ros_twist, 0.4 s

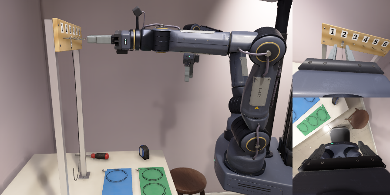R 337 -54 1232, 0 0 -100, 0 -100 0, 110. L 580 429 1408, 91 42 0, 42 -90 14, 26. Camera 175 1049 1395, 32 -92 -24, -94 -34 1

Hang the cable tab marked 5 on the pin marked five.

right_twist: {linear: {x: 0.000, y: 0.000, z: 0.000}, angular: {x: 0.00, y: 0.00, z: 0.00}}
right_gripper: {position: 0.110}
left_twist: {linear: {x: 0.005, y: 0.001, z: 0.002}, angular: {x: 0.00, y: 0.00, z: 0.00}}
left_gripper: {position: 0.026}
